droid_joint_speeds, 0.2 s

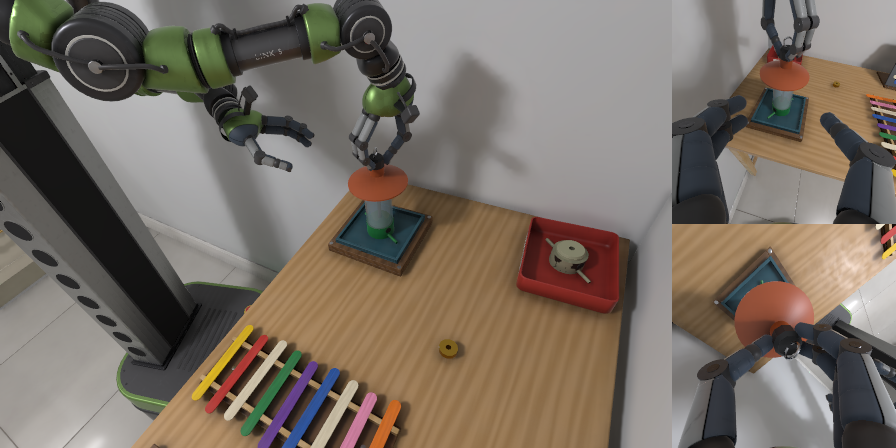R joints -24 46 46 8 -67 163, 678 48 206, -19 -15 -97, -75 -62 24, 22, tips 0 -19 144, 12 20 146, -12 20 146. L joints -15 -21 111 59 -37 41, 511 64 207, 91 -10 -41, -11 -99 1, 82, tips 0 50 145, 12 -49 147, -12 -49 146. Torso joints 758. Base. Camera 789 -534 606, -25 69 -68, 97 23 -13

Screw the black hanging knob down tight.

[0.00, -0.01, 0.02, -0.01, 0.00, 0.02, 0.94, 0.000, 0.000, 0.000, 0.000, 0.000, 0.000, 0.000, 0.000, 0.000, 0.00, 0.00, 0.00, 0.00, 0.00, 0.00, 0.35, 0.000, 0.000, 0.000, 0.000, 0.000, 0.000, 0.000, 0.000, 0.000, 0.000, 0.000, 0.000, 0.00]
